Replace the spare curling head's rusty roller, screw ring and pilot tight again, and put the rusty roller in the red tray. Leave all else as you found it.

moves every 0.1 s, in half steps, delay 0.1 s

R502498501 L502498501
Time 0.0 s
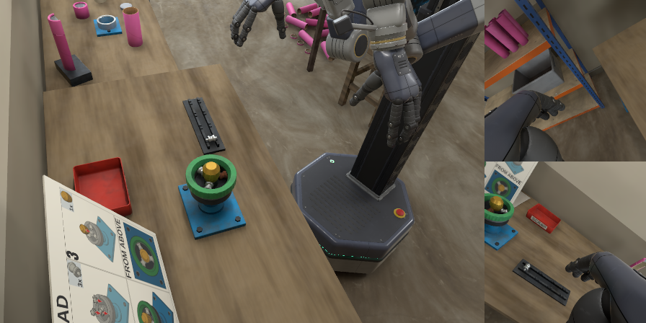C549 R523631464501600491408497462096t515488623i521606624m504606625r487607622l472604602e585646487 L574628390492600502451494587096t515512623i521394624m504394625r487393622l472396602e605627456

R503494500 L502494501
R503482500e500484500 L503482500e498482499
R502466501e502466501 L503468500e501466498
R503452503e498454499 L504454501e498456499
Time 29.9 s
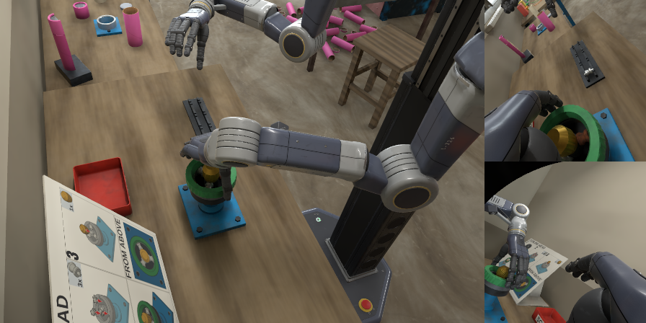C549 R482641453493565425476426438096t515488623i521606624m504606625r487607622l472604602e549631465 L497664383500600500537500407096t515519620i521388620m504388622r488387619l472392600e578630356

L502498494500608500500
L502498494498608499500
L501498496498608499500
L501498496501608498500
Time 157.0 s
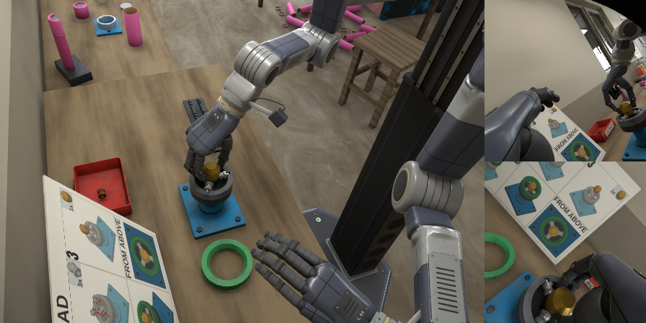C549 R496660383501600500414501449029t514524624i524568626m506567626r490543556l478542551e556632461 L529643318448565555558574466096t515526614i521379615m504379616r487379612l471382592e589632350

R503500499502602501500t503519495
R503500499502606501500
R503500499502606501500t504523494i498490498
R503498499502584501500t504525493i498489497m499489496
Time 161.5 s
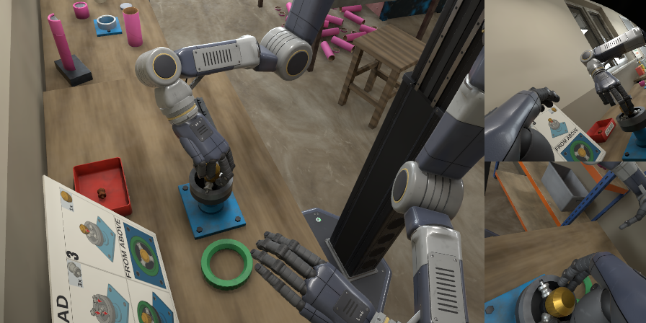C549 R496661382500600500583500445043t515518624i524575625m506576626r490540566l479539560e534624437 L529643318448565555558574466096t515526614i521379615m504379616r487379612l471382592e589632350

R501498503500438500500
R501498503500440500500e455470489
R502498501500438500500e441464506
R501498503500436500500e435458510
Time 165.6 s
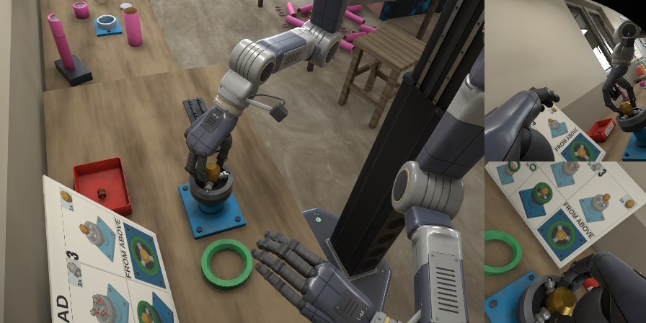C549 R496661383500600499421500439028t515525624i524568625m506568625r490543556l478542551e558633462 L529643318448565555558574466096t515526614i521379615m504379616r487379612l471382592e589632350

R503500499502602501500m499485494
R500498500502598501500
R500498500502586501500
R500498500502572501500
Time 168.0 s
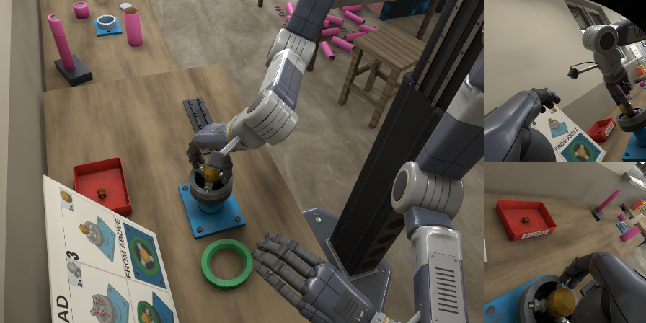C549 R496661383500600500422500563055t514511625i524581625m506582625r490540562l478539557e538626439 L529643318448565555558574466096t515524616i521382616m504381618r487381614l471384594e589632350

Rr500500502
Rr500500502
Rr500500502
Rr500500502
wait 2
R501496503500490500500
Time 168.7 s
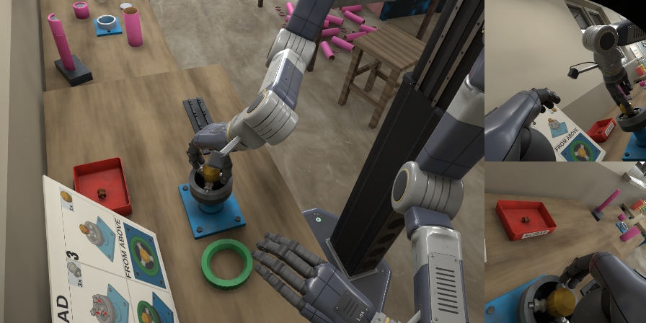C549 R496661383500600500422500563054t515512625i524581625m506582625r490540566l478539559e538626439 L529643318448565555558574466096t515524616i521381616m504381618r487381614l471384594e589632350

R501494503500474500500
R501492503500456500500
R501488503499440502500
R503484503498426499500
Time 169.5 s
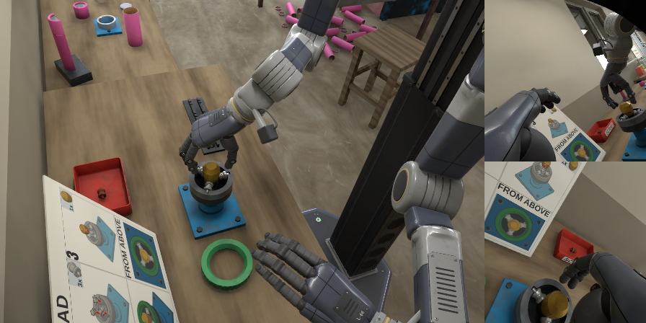C549 R496656383500600500402500482054t515512625i524581625m506582625r490540566l478539559e548631455 L529643318448565555558574466096t515524616i521381616m504381618r487381614l471384594e589632350

R501480503500414500500
R499482502499412502500
R501482503499412502500
R501480504500414500500
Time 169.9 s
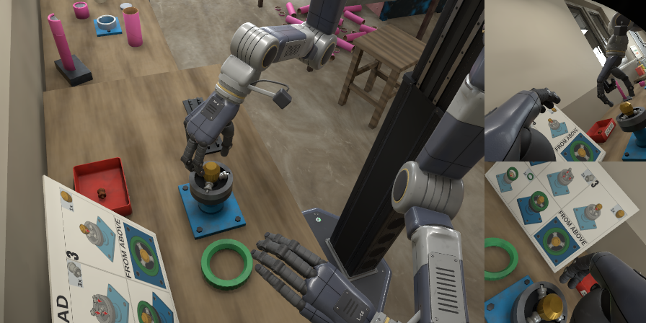C549 R496652382500600500433500426054t515512625i524581625m506582625r490540566l478539559e554632460 L529643318448565555558574466096t515524616i521381616m504381618r487381614l471384594e589632350

R500482506500414500500
R491484527491430501500e463494509
R477486562478462501500
R468490590468488500500 L497504509496500499500
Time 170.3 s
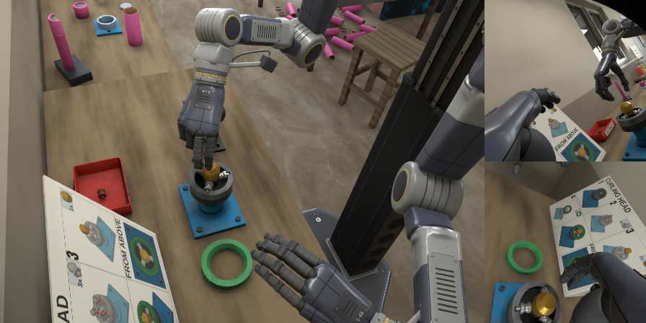C549 R494648386499600495481495402054t515512625i524581625m506582625r490540566l478539559e547631460 L528643318448565555558574466096t515524616i521381616m504381618r487381614l471384594e589632350

R467492603464500501500 L487514521488502492500
R469492610464504501500 L472528533480502483500
R473494611464504501500 L456542542472502476500
R476496610464504501500 L447552550467504472500
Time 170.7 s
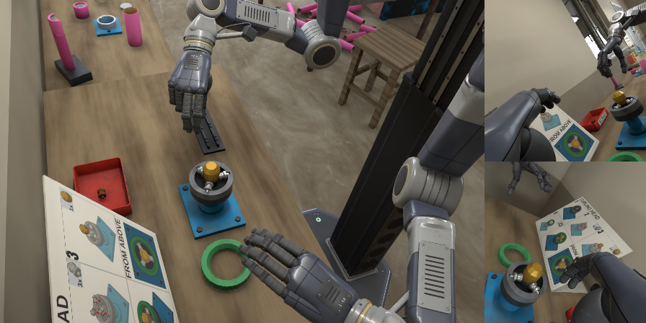C549 R487646407498595469482469407054t515512625i524581625m506582625r490540566l478539559e558633462 L524648322455575548564565458096t515525616i521381616m504381618r487381614l471384594e590632353

R478496611464504501500 L444558555464504469500
R481494612465504499500 L448560561463502466500
R483494613465504499500 L457560566460502468500
R488496610466502499500 L466558564461502470500
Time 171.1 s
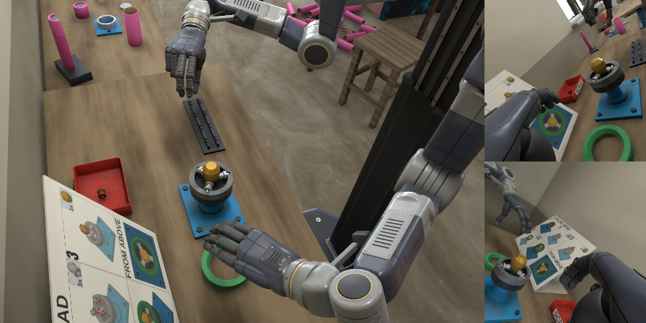C549 R482644431496583444478444420054t515512625i524581625m506582625r490540566l478539559e558633462 L513662334477594526575534443096t515525616i521381616m504381618r487381614l471384594e593633357

R495496602468502500500 L471552560467502472500
R499496584475502500500 L477542549473502478500
R499498561481502500500 L482532534480502485500
R501498536490500499500 L489520520488502492500
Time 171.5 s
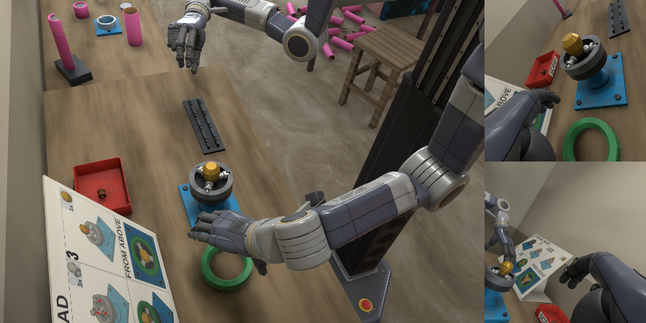C549 R480643451494568427477428435054t515512625i524581625m506582625r490540566l478539559e551632466 L508673345497600504577505436096t515525616i521381616m504381618r487381614l471384594e595633358

R502498513496500499500 L497508508495500496500
hold
hold
L503498499
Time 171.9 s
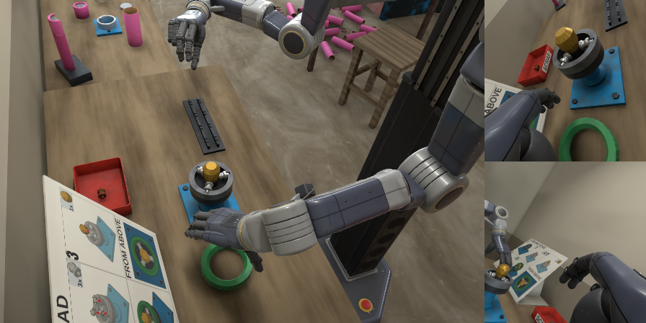C549 R480643454494565424477425438054t515512625i524581625m506582625r490540566l478539559e549631468 L507675346500600500577500436096t515525616i521381616m504381618r487381614l471384594e594633358

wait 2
R503500497 L503500499
R503500497
hold
L503498499
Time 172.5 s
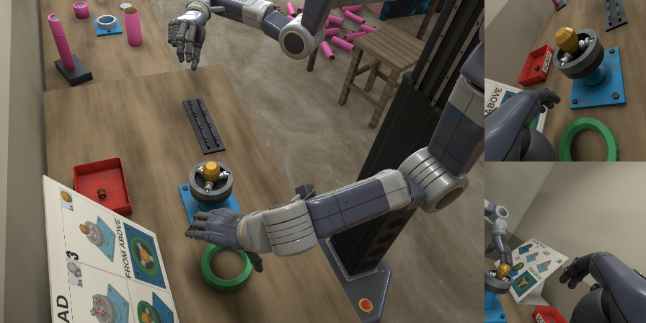C549 R480643453494565425477426437054t515512625i524581625m506582625r490540566l478539559e549631468 L507675346500600500577500436096t515525616i521381616m504381618r487381614l471384594e594633358

hold
L501502498t500499500m500501500r500501500
L503514499t500499501i500501501m500501501
L502528501
L502536501
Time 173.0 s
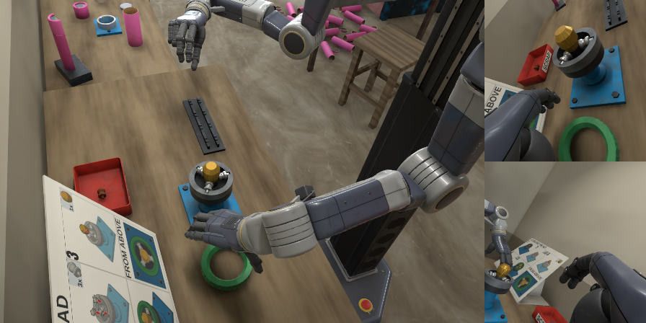C549 R480643453494565425477426437054t515512625i524581625m506582625r490540566l478539559e549631468 L507676346500600500577500436096t515524616i521382616m504381618r487382614l471384594e594633358

L502538501
L503538499
L503536499
L502532501
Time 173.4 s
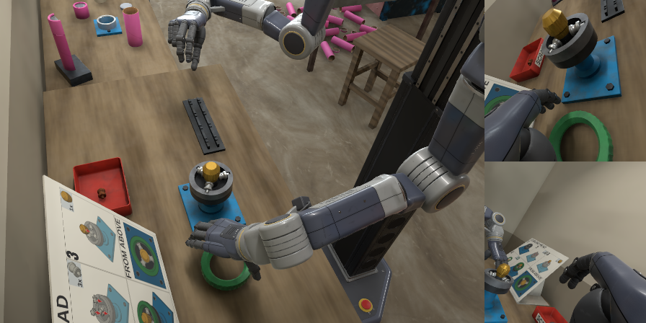C549 R480643453494565425477426437054t515512625i524581625m506582625r490540566l478539559e549631468 L507685346500600500577500436096t515524617i521382617m504382619r487382614l471384594e594633358

L502528501
L502516501
hold
hold
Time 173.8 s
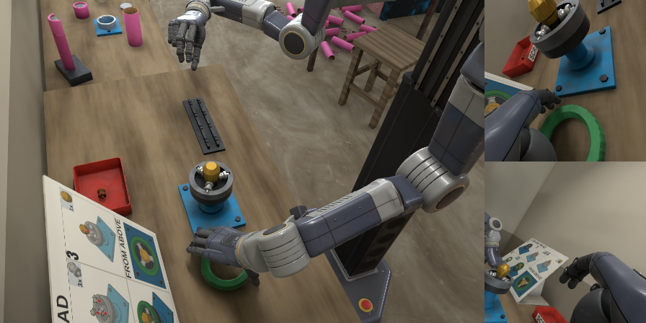C549 R480643453494565425477426437054t515512625i524581625m506582625r490540566l478539559e549631468 L507691346500600500577500436096t515524617i521382617m504382619r487382614l471384594e594633358

Lt500498501i500505503m500505503r500503502l500504503
Lt500489506i500513507m500513506r500511507l501511508
Lt500489506i500513507m500513506l501511508
Lt500490505i500512505m500512504r500511505l501511507
Lt500493503i500499500m500503502r500507502l500504503
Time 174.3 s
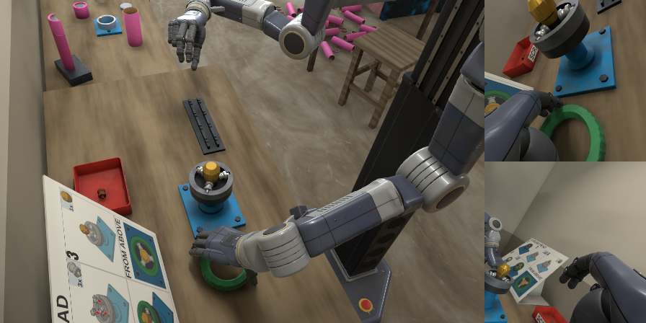C549 R480643453494565425477426437054t515512625i524581625m506582625r490540566l478539559e549631468 L507691346500600500577500436096t515516621i521392623m504392624r487390620l472393600e594633358

Lt501490503i500503501m500499500l500502502
Lt501474505i500510503m500503500
Lt501460504i499522505m500510500
L502498501t501457503i499524505m500513501r500501500
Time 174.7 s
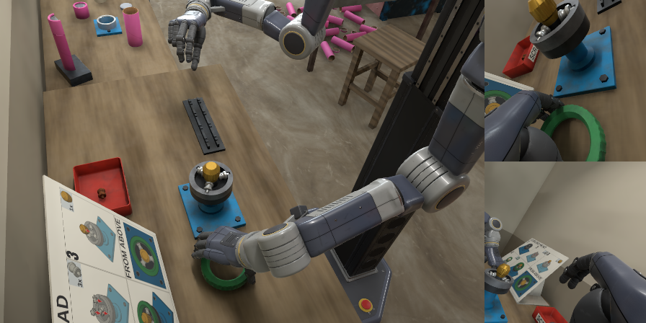C549 R480643453494565425477426437054t515512625i524581625m506582625r490540566l478539559e549631468 L507690346500600500577500436096t515513623i521392623m504393625r487396622l472398604e594633358

L502482501t501456503i499527506m500516502r500507501l500501501
L502460501500496500500t501457503l500503501
L502436501502488501500
L502420501502478501500r501506501
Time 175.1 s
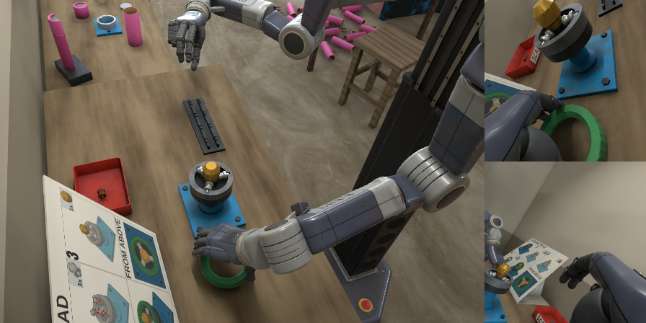C549 R480643453494565425477426437054t515512625i524581625m506582625r490540566l478539559e549631468 L507687346500600500578500437096t515511623i522392624m504394625r487397622l472399604e595633358

L499406502500472500500
L495400509500468500500t500454503i498526505m501514501
L474402521500464500500
L451412532500462500500
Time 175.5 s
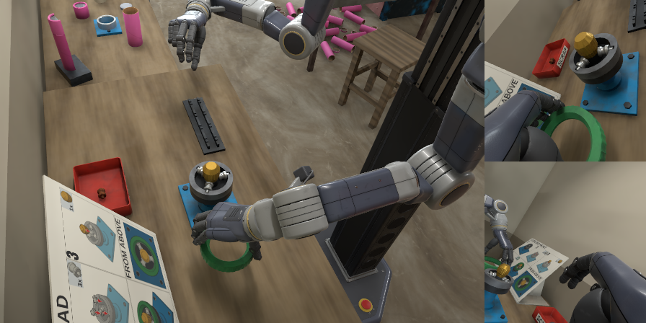C549 R480643453494565425477426437054t515512625i524581625m506582625r490540566l478539559e549631468 L506667347500600500589500454096t515512623i522393624m504394625r487398622l473404607e597633360

L439422543500456500500
L442436548500450500500
L456458550500436500500
L475478551502422501500
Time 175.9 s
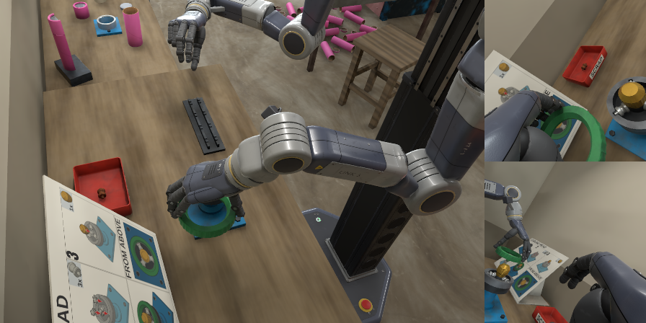C549 R480643453494565425477426437054t515512625i524581625m506582625r490540566l478539559e549631468 L494651355500600499599500485096t515512623i522394624m504394625r487398622l473404607e589632356

L492490554501418503500
L506494557499416502500
L514494558500416500500
L518494559502416501500
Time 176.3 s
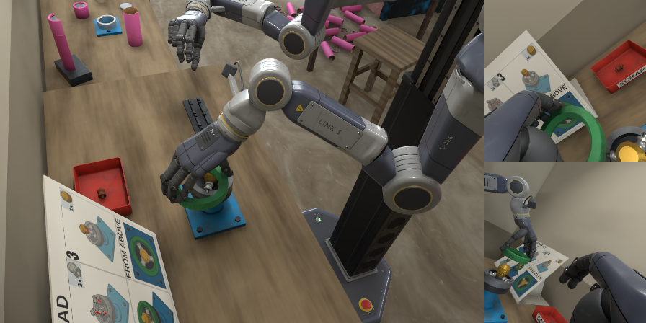C549 R480643453494565425477426437054t515512625i524581625m506582625r490540566l478539559e549631468 L491648367500600500590500543096t515512623i522394624m504394625r487398622l473404607e582632357

L518498559502416501500
L518502554500418500500
L512510534501426498500
L506520515501438498500e468480551
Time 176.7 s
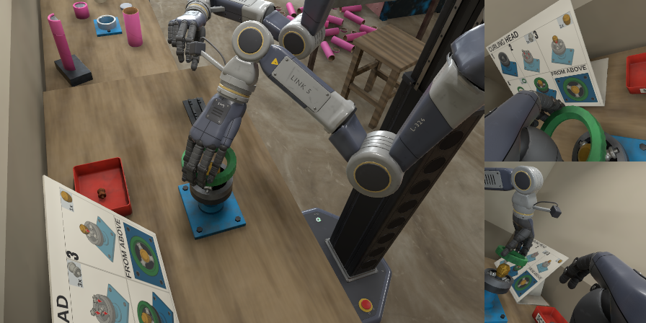C549 R480643453494565425477426437054t515512625i524581625m506582625r490540566l478539559e549631468 L494648380499600500548501588096t515512623i522394624m504394625r487398622l473404607e568628363

L501528504501442498500e490484568
L502538501501442498500t499454503m502514501r501506501e494482574
L504542499502442501500e488478559
L504534499500452500500e485480539
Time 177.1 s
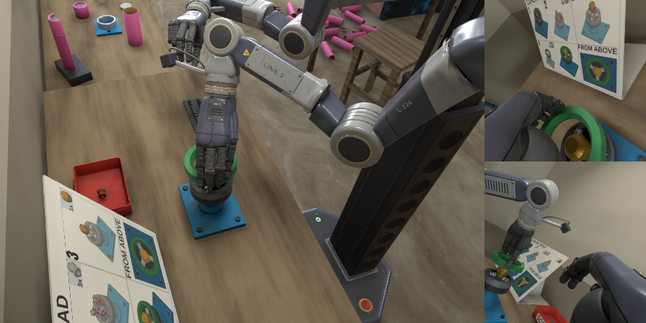C549 R480643453494565425477426437054t515512625i524581625m506582625r490540566l478539559e549631468 L495654382500600500503500600096t515512623i522394624m504394625r487398622l473404606e564623377

L503524499500466500500e483484524
L501512496500482500500
hold
hold
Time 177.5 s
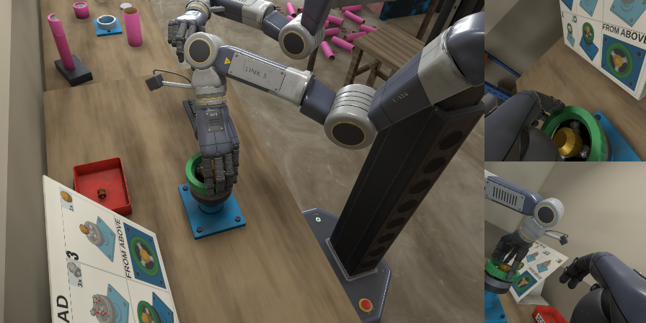C549 R480643453494565425477426437054t515512625i524581625m506582625r490540566l478539559e549631468 L495660383500600500477500597096t514512623i522394624m504394625r487398622l473404606e561620383

hold
L503504499
L502510501
L503512499
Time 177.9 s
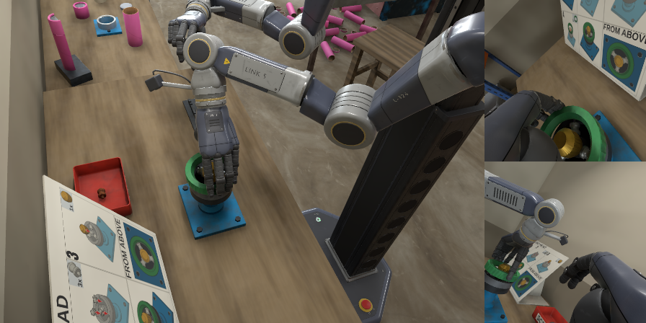C549 R480643453494565425477426437054t515512625i524581625m506582625r490540566l478539559e549631468 L495661382500600500477500597096t514512623i522394624m504394625r487398622l473404606e561620383

L503510499t501455503i497525505r501507501
L503506499
hold
hold
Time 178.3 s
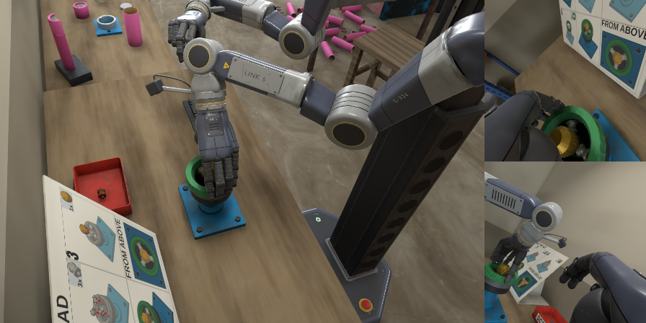C549 R480643453494565425477426437054t515512625i524581625m506582625r490540566l478539559e549631468 L495663382500600500477500597096t514512623i521393624m504394625r487398622l473404606e561620383

hold
L502500501500520500500
L502500501500546500500
L504500501500576500500
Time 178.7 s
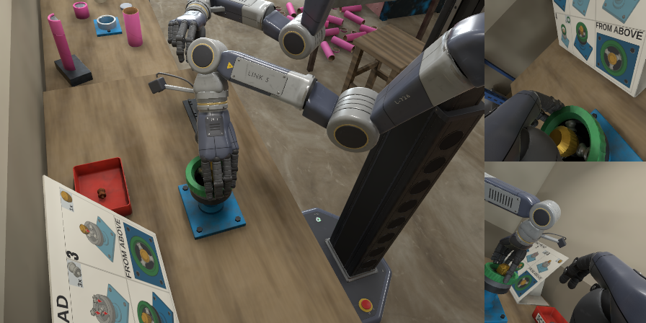C549 R480643453494565425477426437054t515512625i524581625m506582625r490540566l478539559e549631468 L495663383500600500487500599096t514512623i521393624m504394625r487398622l473403606e562621382

L504500501500598500500
L504500501500606500500
L504500501500608500500
L504500501500608500500
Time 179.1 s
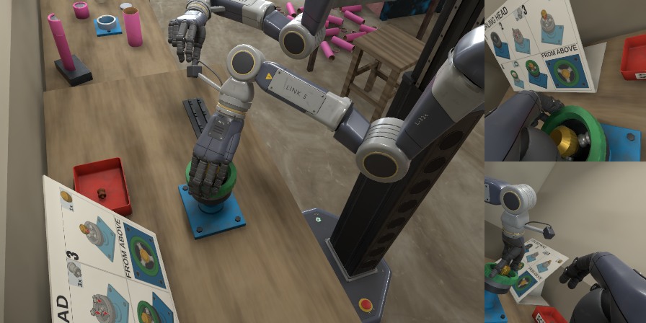C549 R480643453494565425477426437054t515512625i524581625m506582625r490540566l478539559e549631468 L495663383500600500555500583096t515513623i521393624m504395625r487398622l473403606e576629371

L506500502500606500500
L506500500500602500500
L504500499500596500500
L505500497499592502500
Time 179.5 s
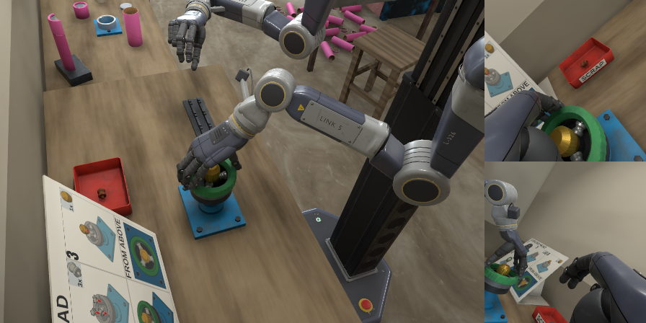C549 R480643453494565425477426437054t515512625i524581625m506582625r490540566l478539559e549631468 L496663384500600500598500520096t515513623i521393624m504395625r487399622l473403606e591633361

L505500497500592500500
L505500497500592500500
L505500497500592500500
L503500497500594500500
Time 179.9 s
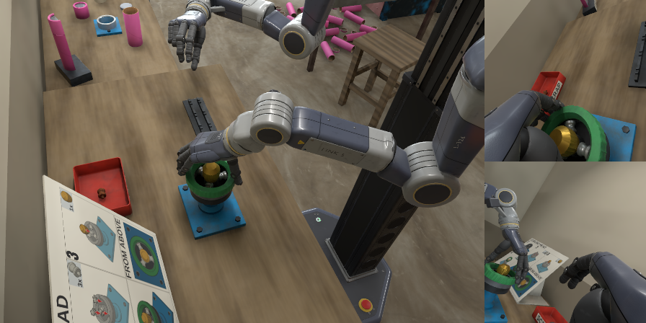C549 R480643453494565425477426437054t515512625i524581625m506582625r490540566l478539559e549631468 L497663384500600500588500453096t515513623i521393624m504395625r487399622l473403606e593633360

L504500495500600500500
L504500495500606500500
L503500497500608500500e401474498
L501500496500610500500t498455503i498526505r502507501
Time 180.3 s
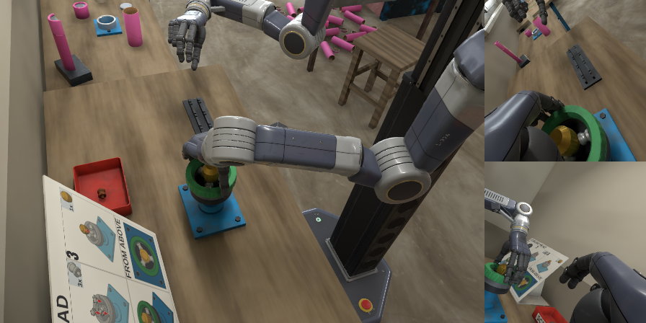C549 R480643453494565425477426437054t515512625i524581625m506582625r490540566l478539559e549631468 L497663383500600500532500405096t516513623i521393624m504395625r487399622l473402606e578631360

L501500496500610500500
L502500494500610500500
L499500496498608499500t496455503m501513500
L499500496498606499500
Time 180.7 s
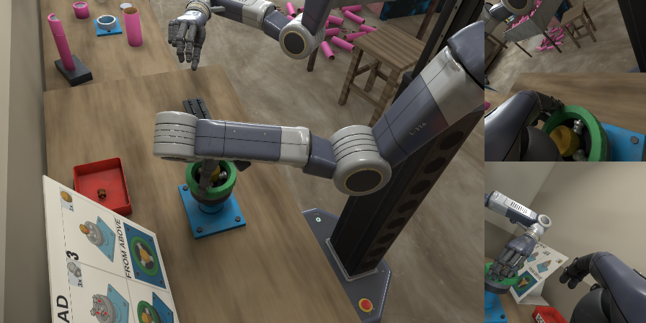C549 R480643453494565425477426437054t515512625i524581625m506582625r490540566l478539559e549631468 L497663382499600501453500412096t517513623i521394624m504395625r488399622l473402606e558623358

L499500497498598499500
L499498497498588499500e441448488
L499498497498578499500e448448478
L499500497498570499500t495455503e456452485
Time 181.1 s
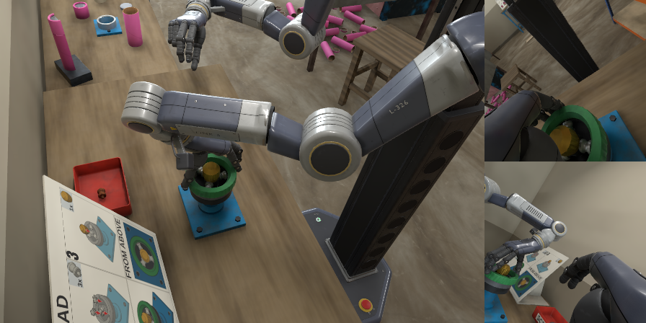C549 R480643453494565425477426437054t515512625i524581625m506582625r490540566l478539559e549631468 L496663382500600501407500463096t516513623i521394624m504395625r488399622l473402606e544612357

L499500497498554499500
L501500498500528500500
hold
hold
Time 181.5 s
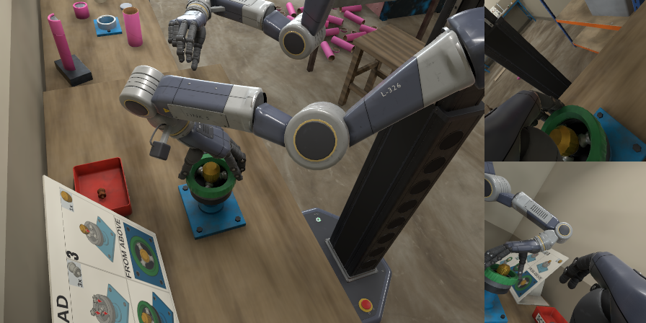C549 R480643453494565425477426437054t515512625i524581625m506582625r490540566l478539559e549631468 L496663381500600501400500494096t515513623i521394624m504395625r488399622l473402606e538605355

Lt496462504i498522505m501511501r501506501
L503502499t498485504i499509503m501505501r500503501l500499500
Lt500501500i500499500m500499500r500499500
Lt500502499i500499499m500498500r500498500l500498499
L500502500497498501500t500503499i500495498m500497499r500497500l500497499
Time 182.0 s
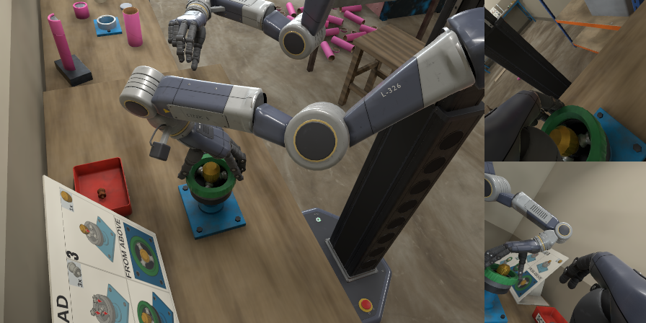C549 R480643453494565425477426437054t515512625i524581625m506582625r490540566l478539559e549631468 L496663382500600501400500494096t515515622i522392623m504394625r488398622l473402605e538606355

L501502498497494501500t500504498i500496498m500496498r500496500l500497498
L503500499497476501500t500504498i499495497m500495497r500491496l500492495e502500488
L505498497498454499500i499497497
L507498498500428500500i499499499
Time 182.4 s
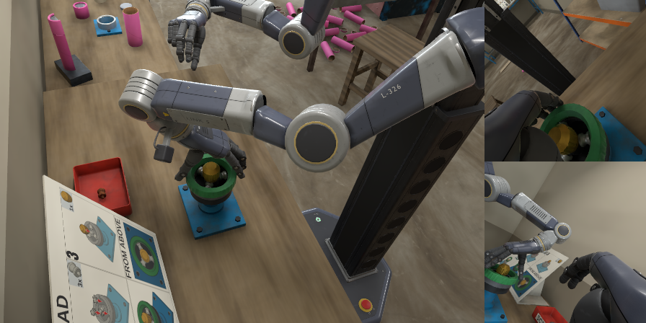C549 R480643453494565425477426437054t515512625i524581625m506582625r490540566l478539559e549631468 L496664382500600500402500481096t515519620i521388621m504389623r488391620l473398604e538606354

L507500498500406500500i500501500
L506498500500394500500r500499500l499496498
L506498502500392500500
L506498502500392500500t500499499l499496497
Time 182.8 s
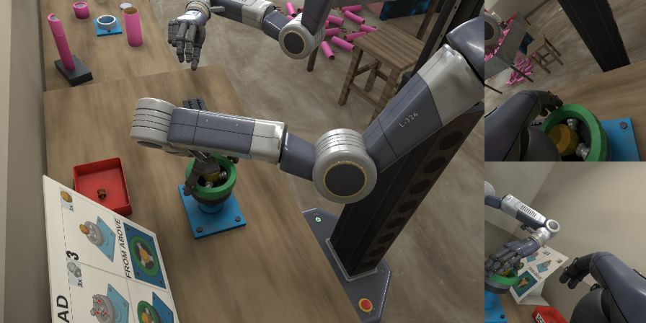C549 R480643453494565425477426437054t515512625i524581625m506582625r490540566l478539559e549631468 L497664382500600500438500422096t515519620i521388620m504387622r488387618l473393600e548615349

L506500502500394500500
L503500503502394501500
L503498503502394501500
L501498503500392500500
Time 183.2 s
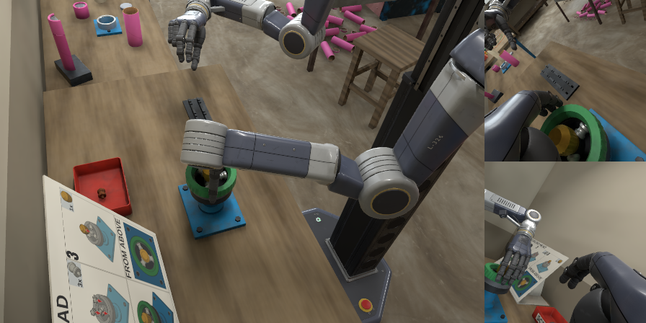C549 R480643453494565425477426437054t515512625i524581625m506582625r490540566l478539559e549631468 L497664383500600500514500401096t515518619i521388621m504387622r488387618l472390598e569627350

L501500504500394500500
L501500504500396500500
L499500504500398500500
L499500504500404500500
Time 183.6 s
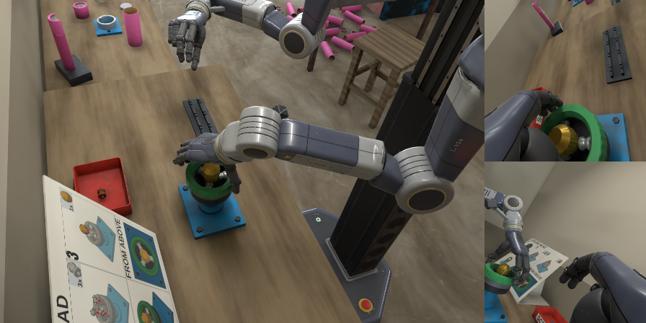C549 R480643453494565425477426437054t515512625i524581625m506582625r490540566l478539559e549631468 L497664383500600500581500441096t515518619i521388621m504387622r488387618l472390598e588632356

L499500504500410500500
L499500502498410499500
L497500501498408499500
L497498501497406501500
